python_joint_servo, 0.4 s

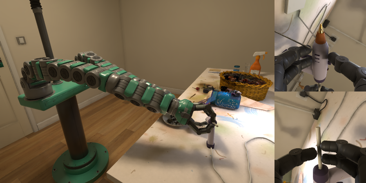R joints 12 29 -7 4 39 1 115, 1108 -222 879, 95 5 -30, -25 -44 -86, 5, tips 0 -14 130, 12 8 131, -12 9 131. L joints -23 35 4 0 146 1 64, 1079 -100 828, 94 -28 -17, 28 41 87, 26, tips 0 22 145, 12 -23 147, -12 -21 146. Camera 1076 -789 1236, -42 83 -38, 90 43 -6
right.servo_j([0.204, 0.515, -0.120, 0.077, 0.685, 0.011, 2.015])
right.gripper.move(0.005)
right.move_thumb(0.000, -0.014, 0.130)
right.move_index(0.012, 0.008, 0.131)
right.move_middle(-0.012, 0.009, 0.131)
left.servo_j([-0.404, 0.609, 0.073, -0.007, 2.552, 0.021, 1.117])
left.gripper.move(0.026)
left.move_thumb(0.000, 0.022, 0.145)
left.move_index(0.012, -0.023, 0.147)
left.move_middle(-0.012, -0.021, 0.146)

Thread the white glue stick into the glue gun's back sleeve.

right.servo_j([0.510, 0.463, -0.338, 0.132, 0.760, -0.030, 2.082])
right.gripper.move(0.042)
right.move_thumb(0.000, -0.034, 0.132)
right.move_index(0.012, 0.031, 0.132)
right.move_middle(-0.012, 0.031, 0.133)
left.servo_j([-0.715, 0.551, 0.286, 0.083, 2.560, 0.092, 1.080])
left.gripper.move(0.053)
left.move_thumb(0.000, 0.036, 0.145)
left.move_index(0.012, -0.035, 0.147)
left.move_middle(-0.012, -0.034, 0.146)
